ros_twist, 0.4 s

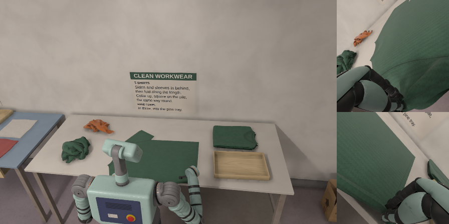R 445 -313 33, 0 0 -100, 100 0 0, 0, tips 13 33 106, 18 44 106, 5 45 106. L 325 168 37, 0 0 -100, -88 -47 0, 0, tips 11 -32 106, 18 -42 106, 3 -43 105. Base. Camera -817 -444 1449, 82 17 -55, 16 -98 -6

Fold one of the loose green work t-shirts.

right_twist: {linear: {x: 0.026, y: 0.001, z: 0.030}, angular: {x: 0.00, y: 0.11, z: 0.00}}
right_gripper: {position: 0.000}
right_thumb: {thumb_x: 0.000, thumb_y: 0.000, thumb_z: 0.000}
right_index: {index_x: 0.000, index_y: 0.000, index_z: 0.000}
right_middle: {middle_x: 0.000, middle_y: 0.000, middle_z: 0.000}
left_twist: {linear: {x: 0.078, y: 0.000, z: 0.102}, angular: {x: 0.00, y: 0.01, z: -0.21}}
left_gripper: {position: 0.000}
left_thumb: {thumb_x: 0.000, thumb_y: 0.000, thumb_z: 0.000}
left_index: {index_x: 0.000, index_y: 0.000, index_z: 0.000}
left_middle: {middle_x: 0.000, middle_y: 0.000, middle_z: 0.000}
cmd_vel: {linear: {x: 0.000, y: 0.000}, angular: {z: 0.000}}
